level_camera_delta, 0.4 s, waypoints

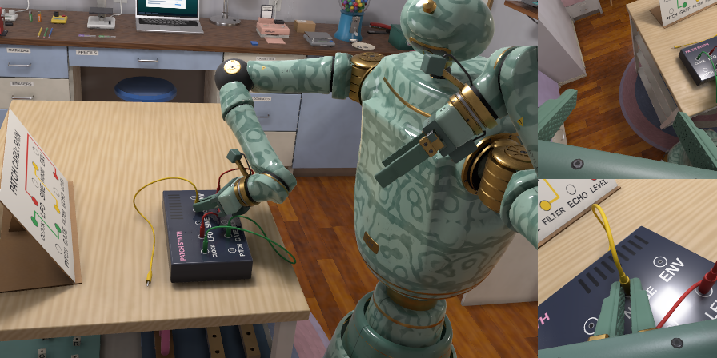R -83 737 1205, -77 55 33, 39 0 92, 9. L 209 377 756, -68 73 1, 29 26 92, 110. Base. Camera 1604, 5 48 88, 99 -10 0

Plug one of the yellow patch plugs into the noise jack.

R500503500499500497492 L498500499500500500500 B500500500
